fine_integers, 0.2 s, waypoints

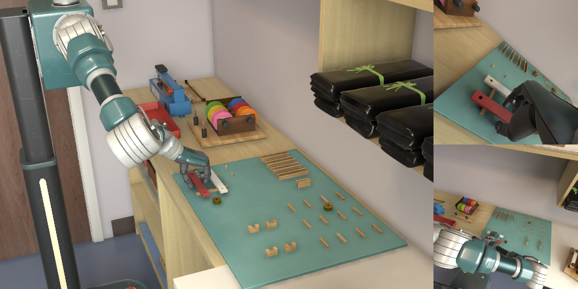R 340 -171 28, 9 0 -100, 100 1 9, 18, tips 15 24 125, 16 70 125, 6 43 74, -10 40 66, -21 39 60. Base. Camera -57 -1569 833, 28 86 -43, 94 -33 -4
33993,-17118,2755,21599,21916,927,1773,1519,2384,12459,1561,6971,12521,617,4343,7410,-974,4017,6648,-2135,3929,5982,0,0,0

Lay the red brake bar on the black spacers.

34026,-17191,2697,21624,21772,1013,443,1531,3409,12463,1574,6233,12530,608,4355,7364,-975,4019,6655,-2100,3940,6012,-5,-8,-5
